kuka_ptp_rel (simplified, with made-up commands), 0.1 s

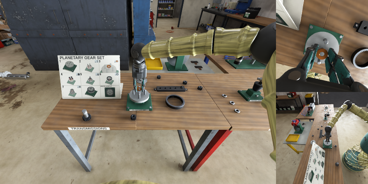R joints 115 11 66 91 115 73 58, 729 134 981, 0 0 -100, 22 -98 0, 32. Torso joints 590. Base. Camera 134 17 1448, 75 16 -64, 20 -98 0

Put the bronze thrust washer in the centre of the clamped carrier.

PTP_REL {A1 -0.24, A2 -0.10, A3 -0.18, A4 0.00, A5 -0.20, A6 -0.27, A7 0.07}
GRIP(22.7)
